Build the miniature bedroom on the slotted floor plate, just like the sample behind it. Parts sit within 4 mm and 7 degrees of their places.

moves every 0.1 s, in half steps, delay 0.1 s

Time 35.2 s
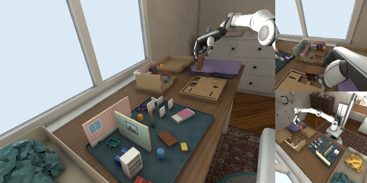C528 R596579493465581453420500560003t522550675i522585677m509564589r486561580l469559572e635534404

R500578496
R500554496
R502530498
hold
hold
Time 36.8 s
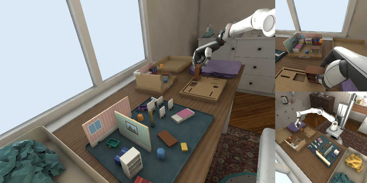C528 R594594493464583458429505571004t522550675i522585677m509564589r486561580l469559572e633524398

R500500498
hold
hold
Rt503517495i502486496
R500498498
hold
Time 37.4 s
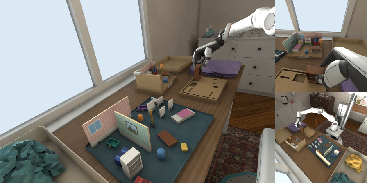C528 R593594492464583458430505571003t523550675i522585677m509564589r486561580l469559572e633523398

R498498496
hold
R500500498
hold
hold
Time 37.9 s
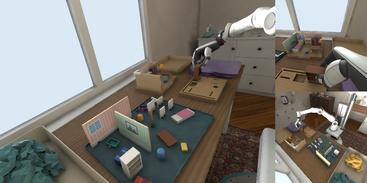C528 R593593492464583458430505571003t523551676i522586677m509564589r486561580l469559572e633523397

R502502496502502500500
R502504494
R502502494502500500500
R500504494
R500504496502500500500
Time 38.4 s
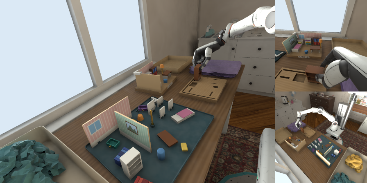C528 R594594492463584459431504572003t523551676i522586677m509564589r486561580l469559572e633521397

R498506498
R498506498
R498506498
R498506498
R500506498
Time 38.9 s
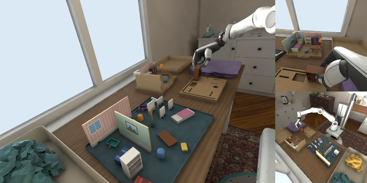C528 R593595492463584460430504572003t523551676i522586677m509564589r486561580l469559572e633521396

R500508496
R500508496
R498508496
hold
Rt501515495i502484495
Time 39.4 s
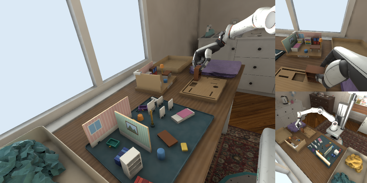C528 R594596492463584460431504572003t523551676i522586677m509564589r486561580l469559572e633522397

hold
R498506496
R498502496
R500500496
hold
R502500498
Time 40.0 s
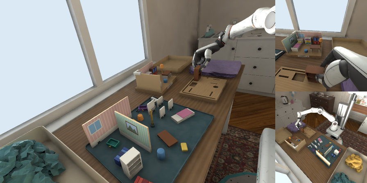C528 R593596492463584460430504572003t523550676i522586677m509564589r486561580l469559572e633522397

hold
hold
R500502496502500498500
R498506494
R496506494504500496500
R498504496
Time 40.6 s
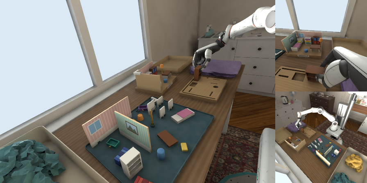C528 R594596492464585461431504572003t523550676i522586677m509564589r486561580l469559572e633521396

hold
hold
R500506498
R500510498
R500510498
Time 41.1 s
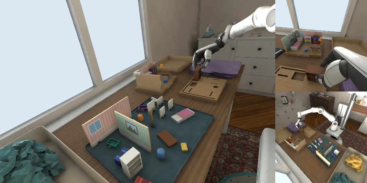C528 R593597492465586462431504572003t523550676i522586677m509564589r486561580l469559572e632520396

R500508496
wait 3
Rt501508498i501492498
Rt501500500i500499500
Rt500499500i500501500
Rt500498500i500501500
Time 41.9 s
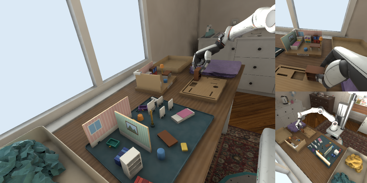C528 R593599492465586462431504572004t523550676i522587678m509564589r486561580l469559572e632520396

R500502498t500497500i500502500
Rt500496500i500502499
Rt499486501i499509500m500498504r500497504l501498504
Rt498477501i499515501m500499505r500498504l500498504
Rt498471500i499518501m500499510r500497509l501497508
Rt499481500i500517500m500500507r500499506
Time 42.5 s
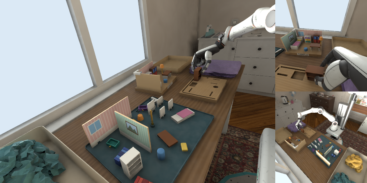C528 R593599492465586462431504572023t522536676i521597678m509562593r486559583l469557575e632521396

Rt500493500i500509500m500500508l501500504
Rm500500506r500500503l501500503
Rr500500503
Rr500500503l500500502
Rr500499502l500500502
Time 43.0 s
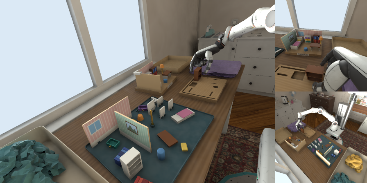C528 R593599492465586462431504572047t521519676i521613678m509562605r486558591l470556583e632520396

R500498498r500499502
R500496496
R502496496
R504498496
R504500496
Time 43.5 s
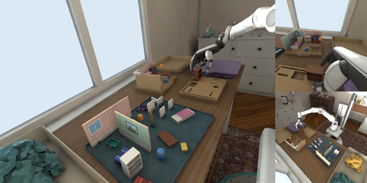C528 R594598491465586462431504572047t521519676i521613678m509562605r486557594l470555585e632520396

R504500494
hold
R502500494
R502500494
R500488492
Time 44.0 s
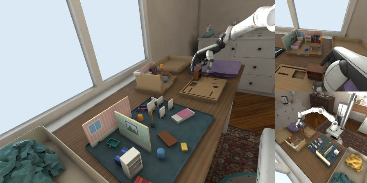C528 R595598491465586462431504572047t521519676i521613678m509562605r486557594l470555585e633519395

R492472488500498500500
R479454475502492500500
R461444459502486498500
R450438444502482498500
R442436438502480498500
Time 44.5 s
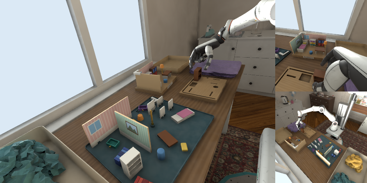C528 R589587484468586461426503567047t521519676i521613678m509562605r486557594l470555585e630514391

R438440434502478498500
R432448428504474498500
R430462422504472498500
R429476420502472498500
R427488420502472498500
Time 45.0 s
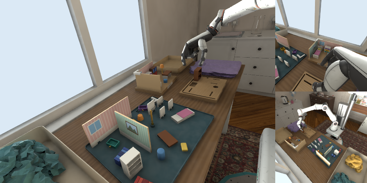C528 R572574465479589459413502549047t521519676i521613678m509562605r486557594l470555585e623503378

R423496417504470498500
R425500418504470498500
R425502416504470500500
R425502416504468500500
R427500418504468500500
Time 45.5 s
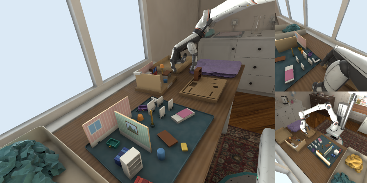C528 R553573442493591459403503523047t521519676i521613678m509562605r486557594l470555585e615497368

R425500416504468500500
R425500416504468502500
R427502416504468502500
R427502418506468502500
R425502416506468502500
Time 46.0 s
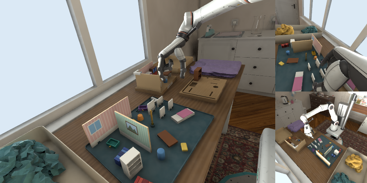C528 R533573420505593464400502493047t521519676i521613678m509562605r486557594l470555585e608494361

R427500416504468504500
R427500416504468504500
R429502418504468504500
R429502416504470504500
R431502418504470504500
